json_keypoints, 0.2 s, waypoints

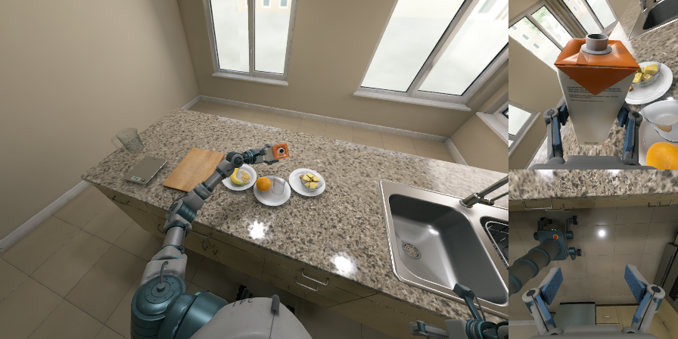R 209 -420 192, 0 0 -100, 0 -100 0, 96. L 716 153 230, 70 -68 -21, -61 -42 -67, 66. Base. Head 20 47. Camera 70 26 809, 64 24 -73, 34 -94 0
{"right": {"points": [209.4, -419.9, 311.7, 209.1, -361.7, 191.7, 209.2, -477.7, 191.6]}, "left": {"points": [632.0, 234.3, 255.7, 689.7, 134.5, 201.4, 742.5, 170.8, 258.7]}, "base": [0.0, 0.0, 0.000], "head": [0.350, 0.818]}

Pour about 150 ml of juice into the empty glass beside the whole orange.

{"right": {"points": [209.3, -419.9, 311.6, 209.1, -361.9, 191.6, 209.1, -477.9, 191.6]}, "left": {"points": [635.1, 236.5, 241.1, 701.4, 141.9, 189.5, 743.0, 171.3, 251.2]}, "base": [-0.2, 0.0, 0.000]}
